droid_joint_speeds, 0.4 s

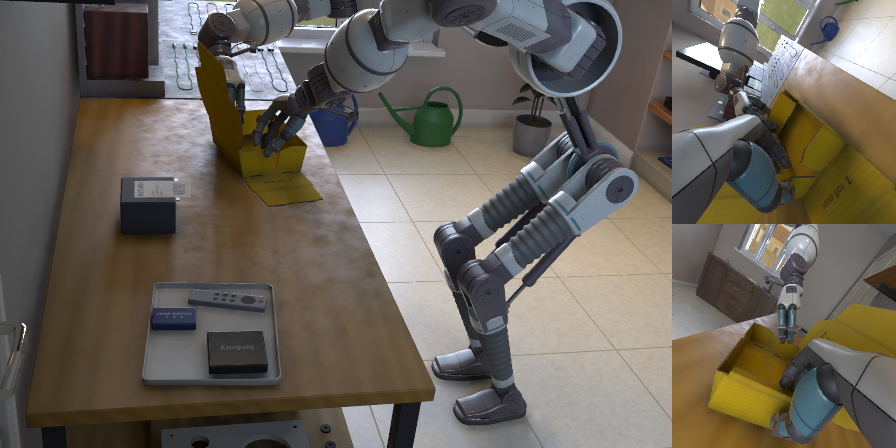R joints 105 50 -82 83 130 -62 -76, 765 -175 817, -1 27 -96, -4 96 27, 45, tips 21 26 153, 30 91 155, 6 92 154. L joints 151 33 -142 119 10 -17 61, 711 32 842, 50 2 -87, -15 99 -7, 22, tips 22 -38 153, 29 -80 154, 6 -81 154. Torso joints 353. Base. Camera 1028 1817 1633, -24 -85 -48, -97 22 9

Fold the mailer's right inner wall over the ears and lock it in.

[0.00, 0.00, 0.00, 0.00, 0.00, 0.00, 0.00, 0.64, 0.000, 0.000, 0.000, 0.000, 0.000, 0.000, 0.000, 0.000, 0.000, -0.15, 0.03, 0.06, -0.10, -0.11, 0.01, 0.00, 0.86, -0.001, -0.004, 0.000, 0.001, 0.005, 0.000, 0.001, 0.012, 0.000, 0.000, 0.000, 0.000, 0.000]
